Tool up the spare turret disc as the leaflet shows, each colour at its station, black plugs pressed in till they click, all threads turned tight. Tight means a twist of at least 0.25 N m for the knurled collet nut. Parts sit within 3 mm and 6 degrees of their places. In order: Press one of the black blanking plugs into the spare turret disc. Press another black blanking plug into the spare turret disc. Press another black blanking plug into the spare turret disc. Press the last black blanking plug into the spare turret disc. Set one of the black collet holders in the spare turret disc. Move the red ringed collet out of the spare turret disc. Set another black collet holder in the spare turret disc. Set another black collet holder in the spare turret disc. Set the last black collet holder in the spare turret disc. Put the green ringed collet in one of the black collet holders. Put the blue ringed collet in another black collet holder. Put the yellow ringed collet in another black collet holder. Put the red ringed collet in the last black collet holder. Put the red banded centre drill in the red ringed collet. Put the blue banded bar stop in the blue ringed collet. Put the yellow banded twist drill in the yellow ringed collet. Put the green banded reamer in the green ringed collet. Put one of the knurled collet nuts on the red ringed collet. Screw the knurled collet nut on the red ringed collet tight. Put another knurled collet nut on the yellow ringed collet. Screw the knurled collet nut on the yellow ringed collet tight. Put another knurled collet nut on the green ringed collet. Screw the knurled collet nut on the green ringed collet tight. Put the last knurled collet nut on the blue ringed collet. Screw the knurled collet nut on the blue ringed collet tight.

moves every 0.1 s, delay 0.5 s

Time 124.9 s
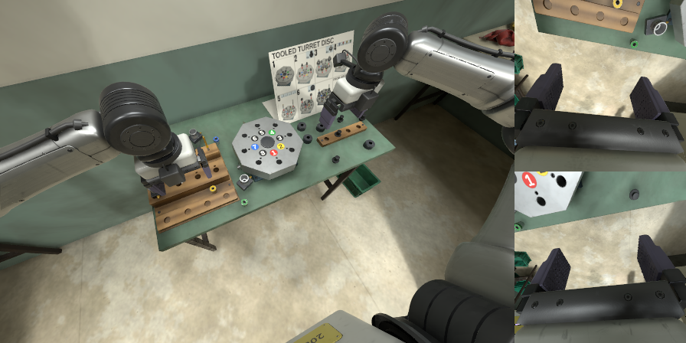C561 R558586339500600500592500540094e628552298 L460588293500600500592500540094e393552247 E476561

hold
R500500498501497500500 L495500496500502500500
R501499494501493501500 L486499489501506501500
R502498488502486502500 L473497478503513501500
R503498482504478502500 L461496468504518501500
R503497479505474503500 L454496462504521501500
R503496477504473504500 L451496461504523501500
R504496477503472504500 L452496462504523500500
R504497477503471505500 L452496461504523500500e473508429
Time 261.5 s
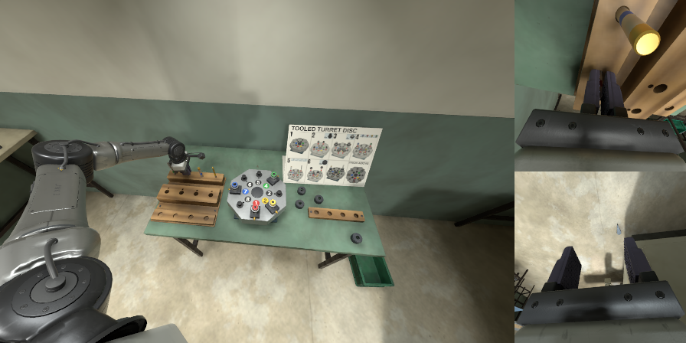C553 R603596198500600500600500497061e601569119 L408678379500600500505500400005e376587319 E540554

L500485500
L502473499
L506463496
L515457490500499500500
L524457484
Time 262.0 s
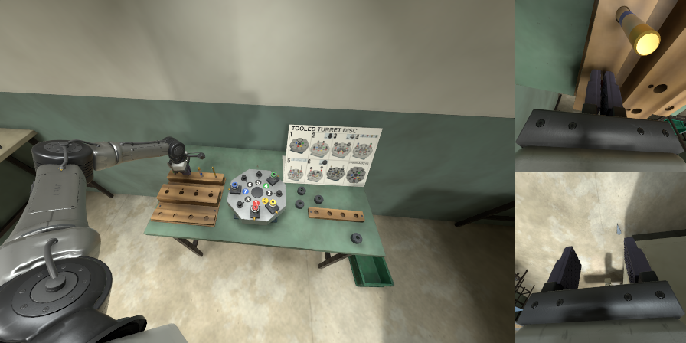C553 R603596198500600500600500497061e601569119 L408677379500600500505500400005e375586319 E540554

L535464478500498499500
L544473473499498499500
L549482468499498500500
L552488467500498500500
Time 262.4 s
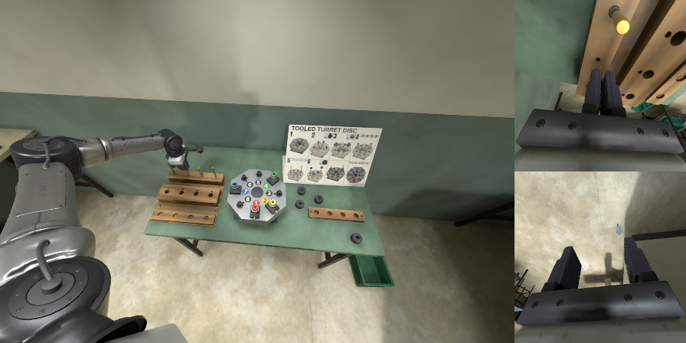C554 R605594198500600500600500496061e603568119 L415661378500600500504500400005e374578318 E540554

L552492467500498500500e515507513
L552493467499498500500e520507516
L553493467499498500500
L552494467500498500500
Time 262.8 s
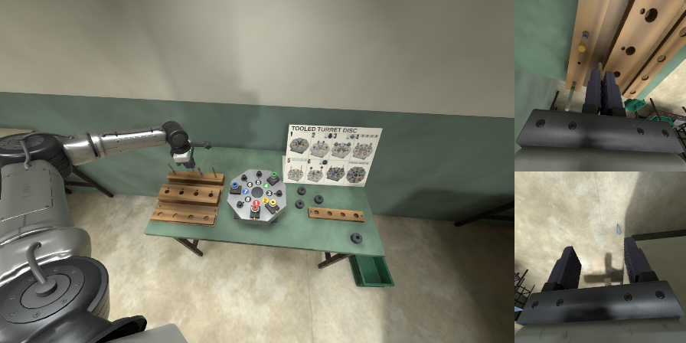C553 R603596198500600500600500497061e601569119 L429650365500600500508500400005e370577315 E540554

L552493466500498499500
L552493467500497499500
L552493467e541512520
L552494467500498500500e547510520
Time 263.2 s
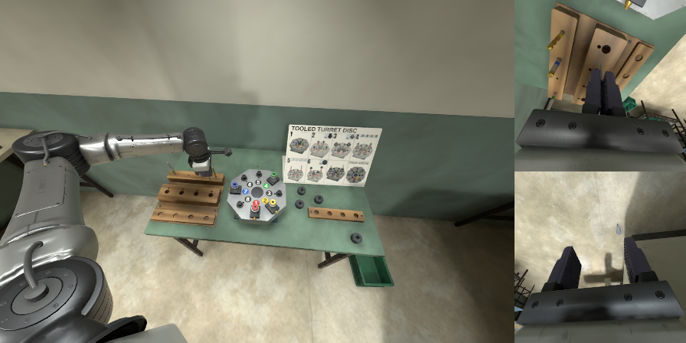C553 R603596198500600500600500497061e601569119 L452646351500600500511500401005e378581322 E540554

L549496468500498500500
L545499471499498500500
L533504478
L520507487500499500500
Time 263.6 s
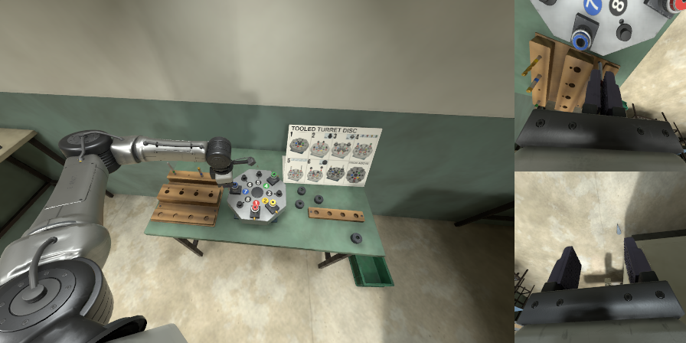C553 R603596198500600500600500497061e601569119 L474643336500600500515500401005e393587330 E540554

L508505495
L501502499
hold
L500500500
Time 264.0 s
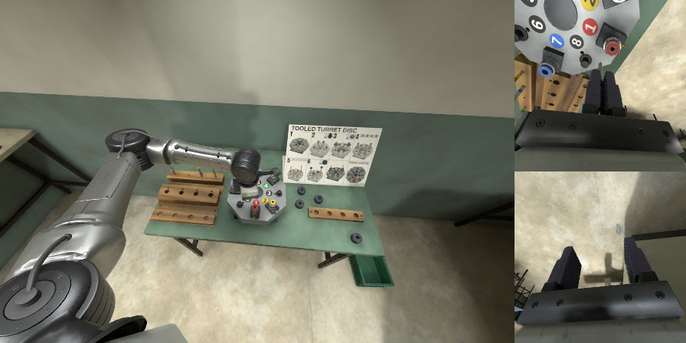C553 R603596198500600500600500497061e601569119 L493643324500600500517500401005e412592336 E540554

hold
L500502500
L499504500
L499506500
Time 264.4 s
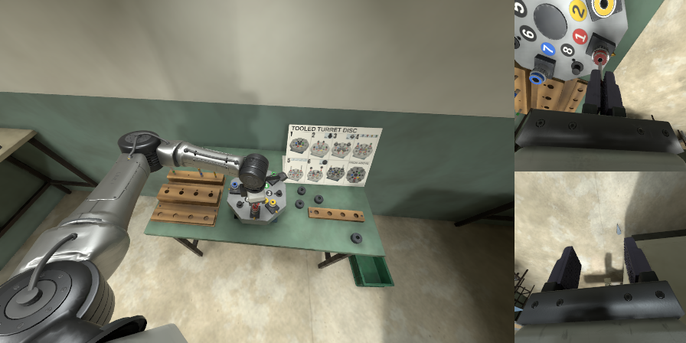C553 R603596198500600500600500497061e601569119 L495644323500600500518500402005e415593336 E540554

L500508500
L500510500
L500513500
L500515500
L500515500
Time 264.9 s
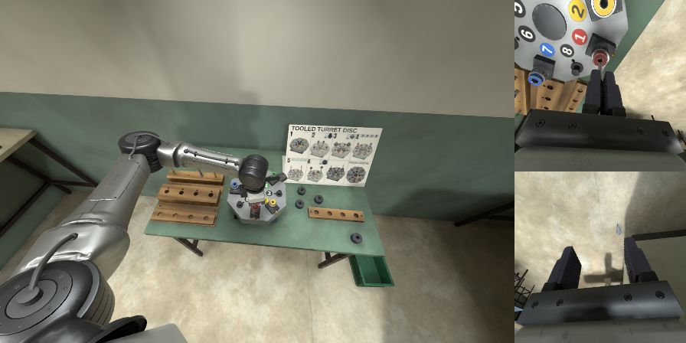C553 R603596198500600500600500497061e601569119 L495646323500600500518500402005e415594336 E540554

L500513500
L500510500
L500505500500500499500
hold
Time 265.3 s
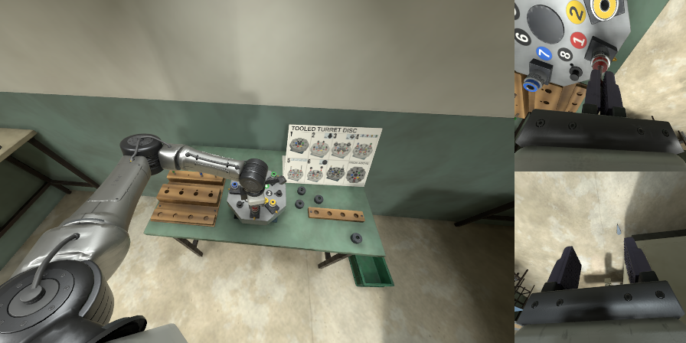C553 R603596198500600500600500497061e601569119 L495651323500600500518500402005e415597335 E540554

hold
hold
L500500500500500500510
L500500500500500500509
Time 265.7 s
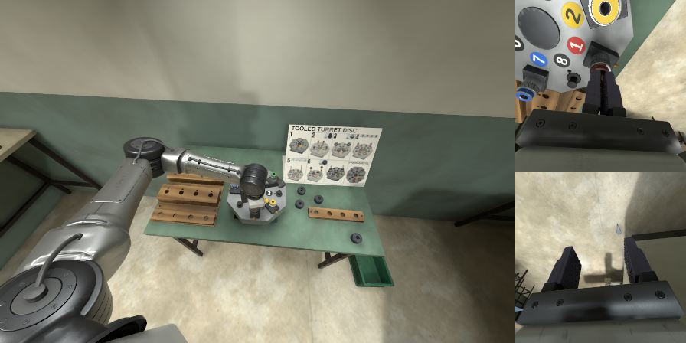C553 R603596198500600500600500497061e601569119 L495655323500600500518500402005e415598335 E540554

hold
hold
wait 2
L500496500
L500488500
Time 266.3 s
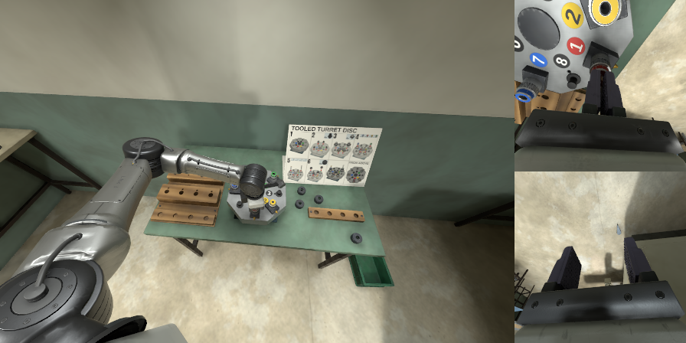C553 R603596198500600500600500497061e601569119 L495655323501600500518500402005e415598335 E540554

L499477502
L496465504500499500500
L487463510500497500514
L475470519500495500500
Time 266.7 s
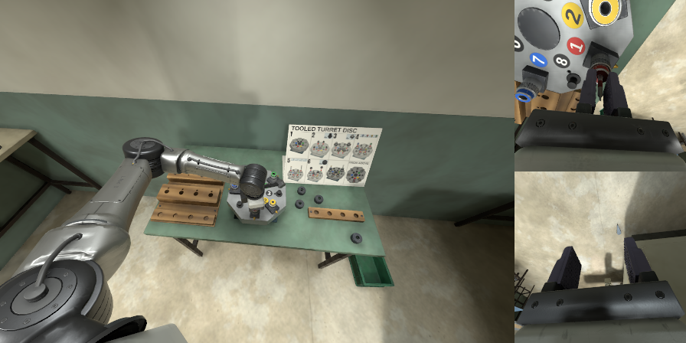C553 R603596198500600500600500497061e601569119 L495655323501600500518500402014e415598335 E540554

L465484527500493500500e463480493
L458500533500491500500
L456511536500490500500
L455516536500490500500
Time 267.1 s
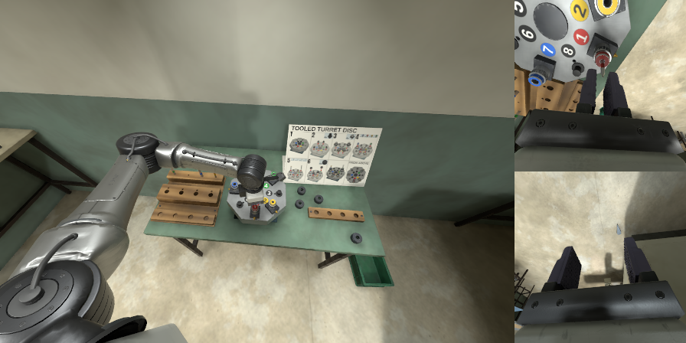C553 R603596198500600500600500497061e601569119 L493642325501600500520500402014e411592336 E540554

L454518535500490500500
L454518535500490501500
L455518536500491501500
L456518536500491500500
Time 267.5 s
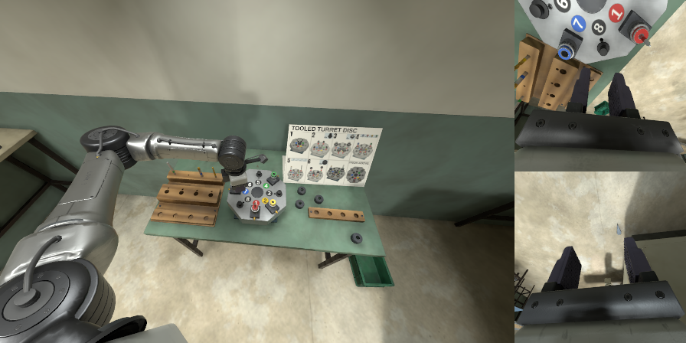C554 R605594198500600500600500496061e603568119 L479638340501600500531500405028e398584333 E540554

L455517535500490500500
L455517535500490500500
L457519534501491501500
L459520532501491501500
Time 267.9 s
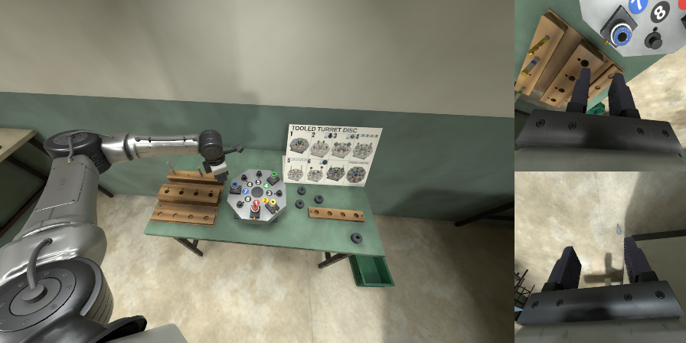C553 R603596198500600500600500497061e601569119 L456648354501600500545500411028e382583324 E540554

L468520525500492500500
L480517517500495500500
L491512508
L497505502501499500500
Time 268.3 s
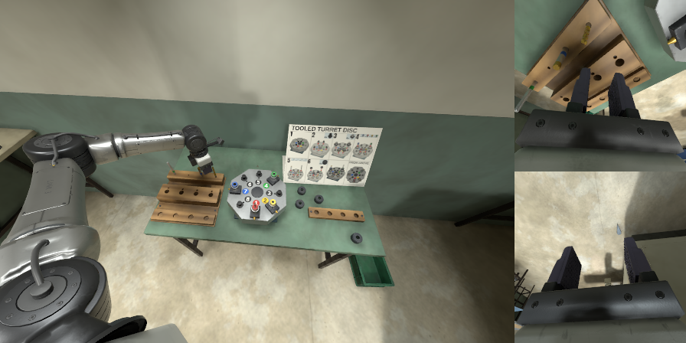C553 R603596198500600500600500497061e601569119 L436656369500600500558500418028e376582320 E540554

L499501500
hold
hold
L501504500
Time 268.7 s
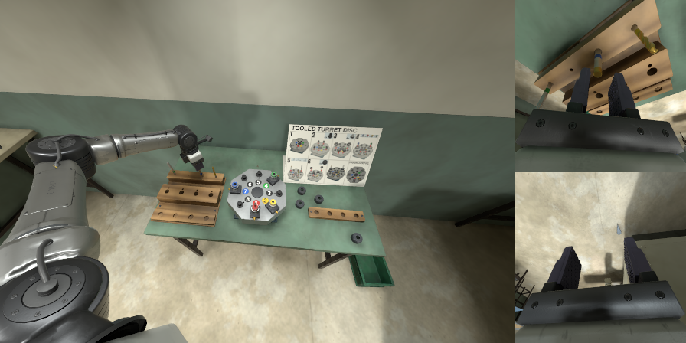C553 R603596198500600500600500497061e602569119 L426663377500600500564500423028e377584320 E540554

L500509500
L500516500e506503504
L501521500
L501521500
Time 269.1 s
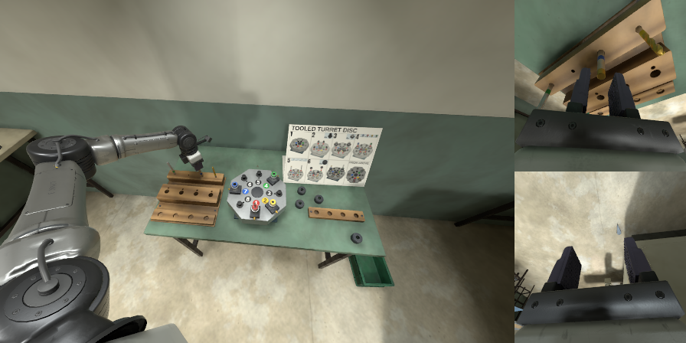C553 R603596198500600500600500497061e601569119 L426663377501600501565500424028e377584320 E540554

L500519499
L500513500
L500508501
hold
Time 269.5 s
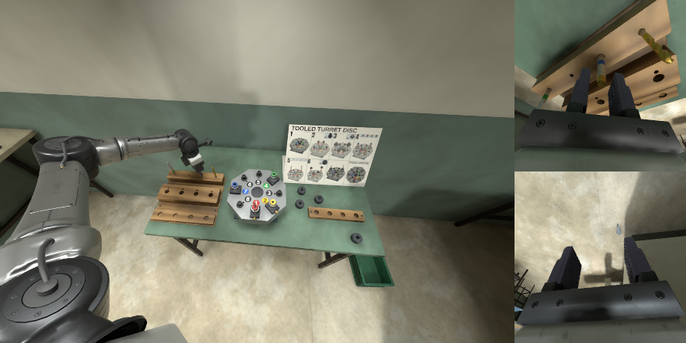C553 R603596198500600500600500497061e601569119 L426669377501600501565500424028e379586322 E540554

hold
L500500500500500500472
hold
hold
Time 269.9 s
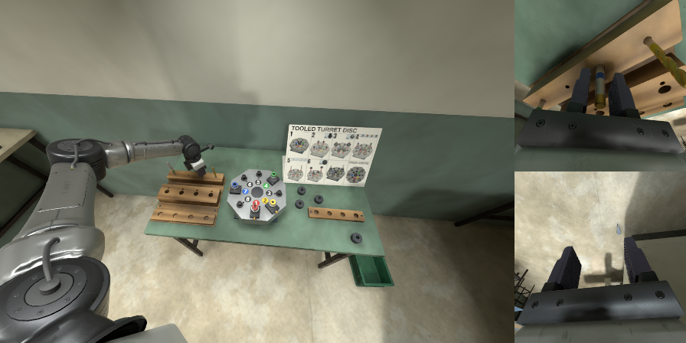C553 R603596198500600500600500497061e601569119 L426676377501600501565500424028e381589322 E540554

hold
hold
L500500500
hold
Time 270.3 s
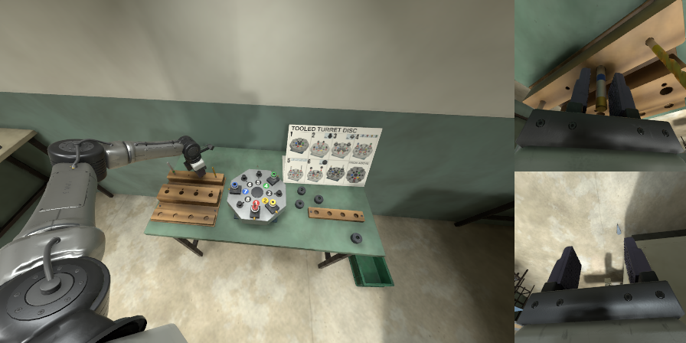C553 R603596198500600500600500497061e601569119 L426676377501600501565500424023e381589322 E540554

hold
L500494500
L500487500
L501475500
L504466498
L513459493
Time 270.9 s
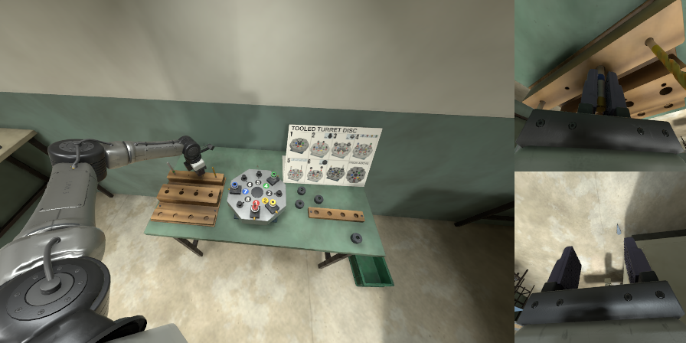C553 R603596198500600500600500497061e601569119 L426676377501600501565500424011e381589322 E540554

L522457487
L533462481
L540468476
L545474473
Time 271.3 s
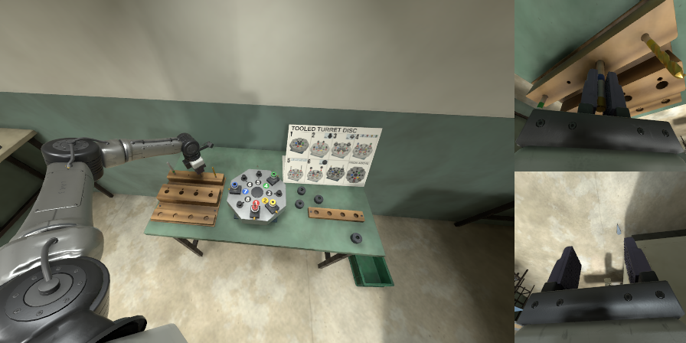C553 R603596198500600500600500497061e601569119 L426668377500600501565500424011e378585321 E540554

L547477473
L548480472e521502514
L547482472
L544489474
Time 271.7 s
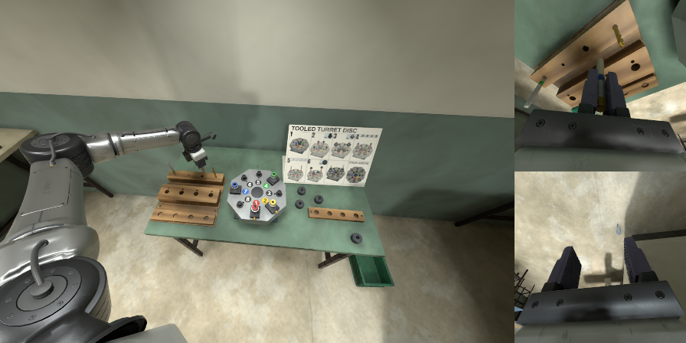C553 R603596198500600500600500497061e601569119 L437651371500600501565500424011e377582321 E540554

L539497477
L527505484
L515509491
L505507497
